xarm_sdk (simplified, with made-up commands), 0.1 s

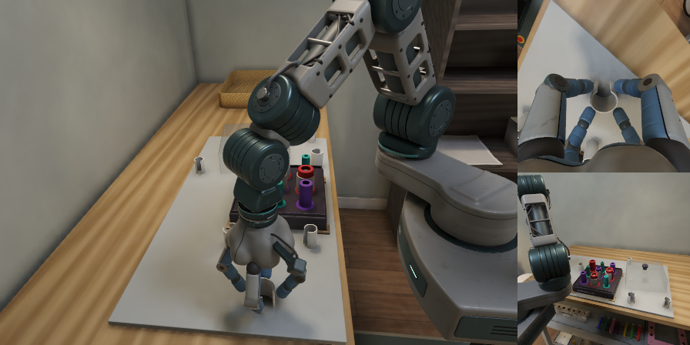R 435 125 59, 0 0 -100, 100 -9 0, 52, tips 0 -35 157, 35 0 157, 0 36 157, -34 0 157. Base. Camera 370 536 552, 12 -84 -52, -99 -12 -4
arm.set_servo_cartesian([435.1, 125.4, 58.6, 179.8, 0.1, 84.8])
arm.set_gripper_position(276)
arm.move_thumb(0.0, -34.8, 157.3)
arm.move_index(35.0, 0.0, 157.3)
arm.move_middle(0.0, 36.2, 157.2)
arm.move_ring(-34.0, 0.0, 157.4)
base.move(0.0, 0.0, 0.0)

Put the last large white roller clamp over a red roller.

arm.set_servo_cartesian([435.3, 125.5, 55.0, 179.8, 0.1, 84.8])
arm.set_gripper_position(238)
arm.move_thumb(0.0, -30.8, 157.3)
arm.move_index(30.0, 0.0, 157.3)
arm.move_middle(0.0, 32.2, 157.2)
arm.move_ring(-29.0, 0.0, 157.4)
